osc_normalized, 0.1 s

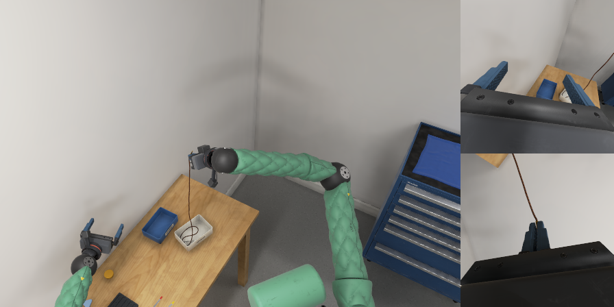R 613 299 647, 61 56 -56, -55 81 20, 3. L 501 658 388, 96 -16 -21, -19 -98 -12, 110. Camera -376 186 1727, 68 -2 -73, -4 -100 -1

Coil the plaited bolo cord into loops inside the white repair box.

[0.043, -0.035, -0.055, -0.086, -0.075, 0.073, 1.00, 0.000, 0.000, 0.000, 0.000, 0.000, 0.000, -1.00]
